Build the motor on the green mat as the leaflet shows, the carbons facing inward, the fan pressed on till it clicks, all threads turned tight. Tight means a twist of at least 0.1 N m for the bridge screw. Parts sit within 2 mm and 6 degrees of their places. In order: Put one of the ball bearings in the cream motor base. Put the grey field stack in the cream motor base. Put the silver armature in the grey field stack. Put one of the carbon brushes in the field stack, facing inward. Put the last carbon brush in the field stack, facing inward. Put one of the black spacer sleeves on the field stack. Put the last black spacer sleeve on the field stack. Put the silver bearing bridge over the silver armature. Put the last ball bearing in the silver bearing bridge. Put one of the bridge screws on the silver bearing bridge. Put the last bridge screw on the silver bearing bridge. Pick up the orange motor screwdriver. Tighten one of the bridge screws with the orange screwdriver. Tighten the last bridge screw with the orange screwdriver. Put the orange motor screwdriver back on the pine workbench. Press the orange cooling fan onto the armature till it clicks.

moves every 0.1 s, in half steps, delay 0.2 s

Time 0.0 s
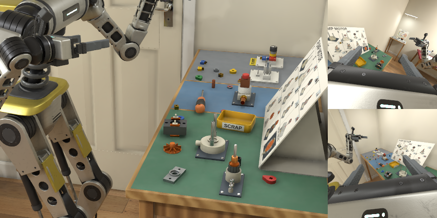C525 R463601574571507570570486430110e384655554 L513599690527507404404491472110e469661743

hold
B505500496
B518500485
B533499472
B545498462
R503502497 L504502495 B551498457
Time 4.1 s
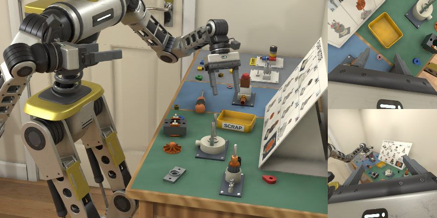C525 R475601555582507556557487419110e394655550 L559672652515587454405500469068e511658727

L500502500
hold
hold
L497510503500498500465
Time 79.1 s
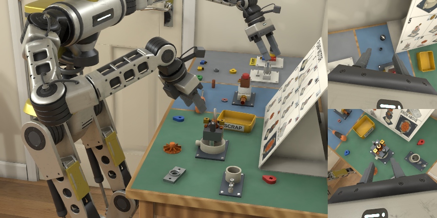C525 R528648576547583532557499418045e441623525 L604653686543583463435500424061e524603748

R468492479499532502500 L519556479500528497500
R470492480499530502500 L511558486500524497500
R473492483502530501500 L505548494500514500500
R479494485502530501500 L501532498500506500500
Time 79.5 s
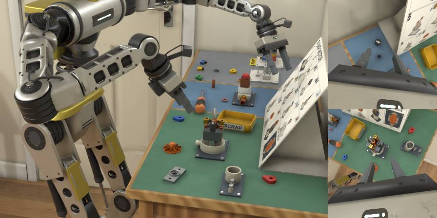C525 R521646572552583519536499407045e434621523 L610664680534582454419500441061e530608741

R488496490499524502500 L500518500
R494498495499516502500
R498500499500508500500 L500504503
L499502502
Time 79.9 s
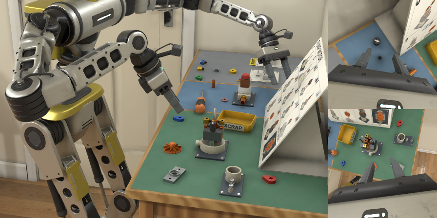C525 R517645569554584509517500401045e432620523 L610671680531582452416500445061e531610739

hold
hold
L499512502500500500466
L496524505
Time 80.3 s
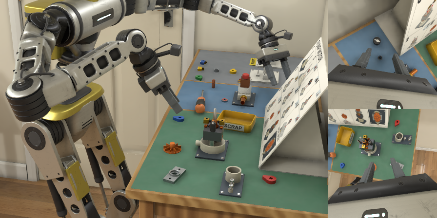C525 R517645569554584508514500401045e432620523 L610671680531582452416500445061e531610740

L498538506
L499544504
L500542500
L500532500
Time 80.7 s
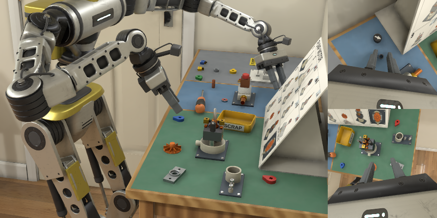C525 R517645569554584508514500401045e432620523 L609680681531582452416500445027e531613739

L498518499
L500508500
hold
hold
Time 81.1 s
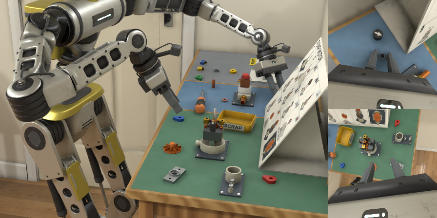C525 R517645569554584508514500401045e432620523 L609684681531582452416500445027e531615738

hold
L500500500500498500473
hold
hold
hold
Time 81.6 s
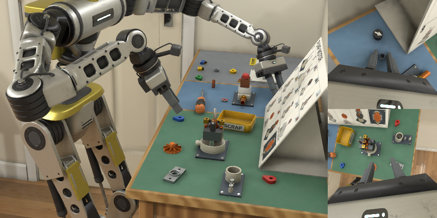C525 R517645569554584508514500401045e432620523 L609684681532582452417500445015e531615738

L500490500
L500474500
L495452496500502500500
L492430488500506500500
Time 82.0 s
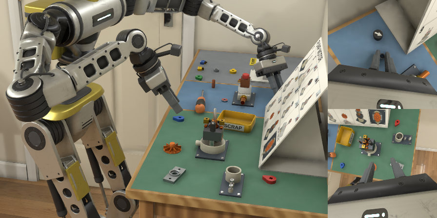C525 R517645569554584508514500401045e432620523 L609680681532582452417500445015e531614739

L483418476500510500500
L470418460500512500500
L460424444500512500500
L450434434500512500500
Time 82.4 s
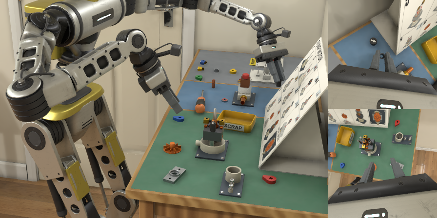C525 R517645569554584508514500401045e432620523 L604662674529582450413501451015e529608741

L445448428500514500500e505476497
L442458422499514502500
L440464418499514502500
L440470418500512500500
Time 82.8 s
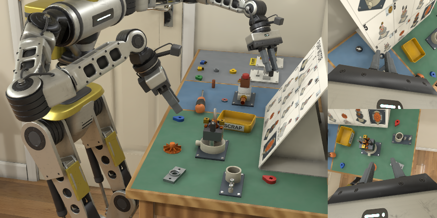C525 R517645569554584508514500401045e432620523 L592651658523582447408500460015e530603740

L440476418500512500500
L440480415500514500500
L438484414500514500500
L437486416500514500500e524484455
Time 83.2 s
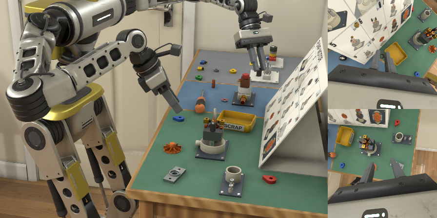C525 R517645569554584508514500401045e432620523 L578646639518582446405501469015e535602734

L437490416500514500500
L437494416499512502500
L437498416499512502500
L437502416500514500500
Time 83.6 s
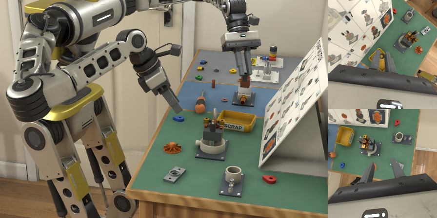C525 R517645569554584508514500401045e433620523 L566644622513582444403500478015e540599723

L439506417500514500500
L439514417500512500500
L447524426498512499500e511502429
L457536442498510499500
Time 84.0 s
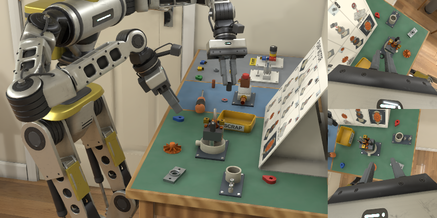C525 R517645569554584508514500401045e433620523 L552645604507582444401500488015e544599707

L472540465499508502500
L487536484
L498524496
L500512500
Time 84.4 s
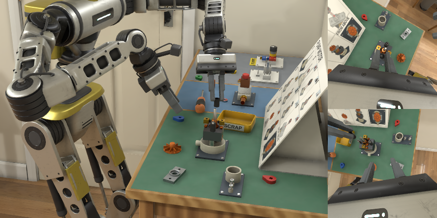C525 R517645569554584508515500401045e432620523 L545654595504582443400500494015e545602698

L500506500
hold
hold
hold
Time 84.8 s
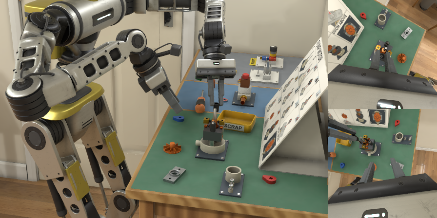C525 R517645569554584508514500401045e432620523 L545655595504582443400500494015e545603698

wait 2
L500502503
L499504504
L499506504
L499508502
L500510500
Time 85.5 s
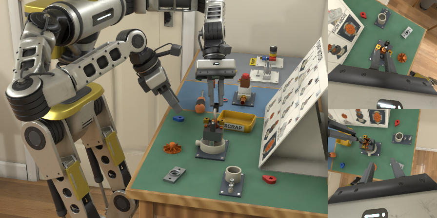C525 R517645569554584508514500401045e432620523 L545656595504582443400500494015e545603699

L500510500
L500510500
L500510500
L500512500
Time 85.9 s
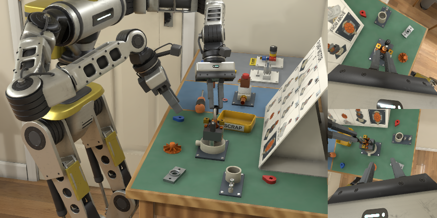C525 R517645569554584508514500401045e432620523 L545658595504582442400500494015e545605699

L500510500501500498500
L500510500
L500510500
L500510500
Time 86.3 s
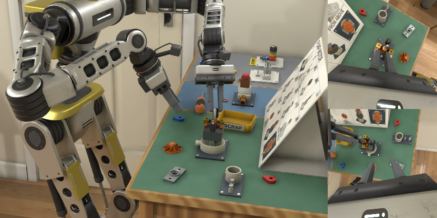C525 R517645569554584508514500401045e432620523 L545661595504582443400501494015e545606698

L500510500
L502510501
L502510501
L502510501
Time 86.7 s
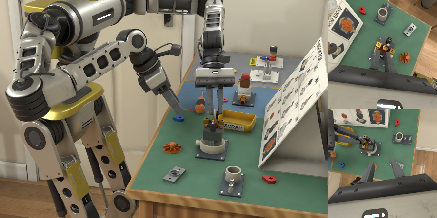C525 R517645569554584508514500401045e432620523 L545663595504582443400501494015e545607698

L502512501
L500510500
hold
hold
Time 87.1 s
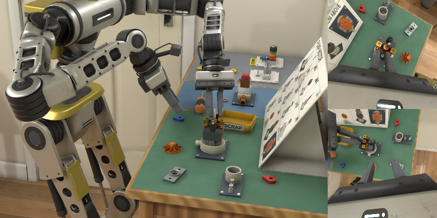C525 R517645569554584508514500401045e432620523 L545665595504582443400501494015e545608698

L500500503502500501510
hold
L501498498
L500496497
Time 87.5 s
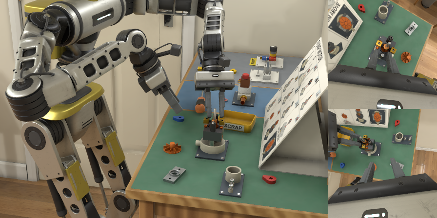C525 R517645569554584508514500401045e432620523 L545665596504582443400500494025e545608698

L498490499
L500484500
L502476501
L500470500500500500521
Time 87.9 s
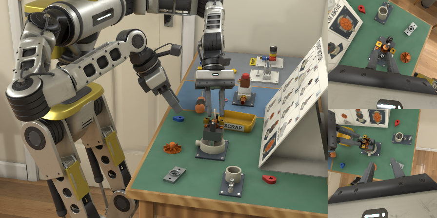C525 R517645569554584508514500401045e432620523 L545662595504582443400500494025e545607698

L498466499
L500466500
L500474500
Re498500499 L500484500e500484500
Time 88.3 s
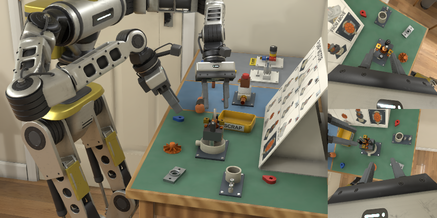C525 R517645569554584508514500401045e432620523 L545656595504582443400500493046e545604699

L498492499
hold
L500500500
hold
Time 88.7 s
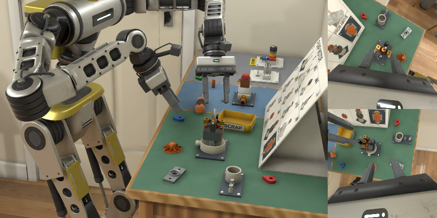C525 R517645569554584508514500401045e432620523 L545653595504582443400500494046e545602699

R501502498500502500515 L500500503
R500506487500506500500 L501498514500496500500
R500510474500512503518 L505494529500490500500
R503520464500522503500 L507490555500484500500
R503530458500530503515 L511486576500480500500
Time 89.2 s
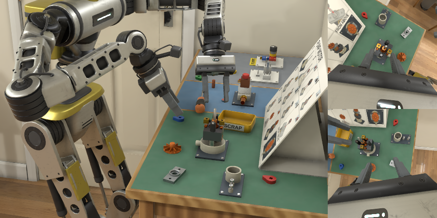C525 R518646565554584504507500400075e431620523 L546652600507582443401500488046e545601702

R501536460499532504500 L512482590502480501500
R502540463499532504515 L512482597503480500500
R501544470500532503500 L512482600503478500500
R500546474500532503505 L512482597502478501500e461488587
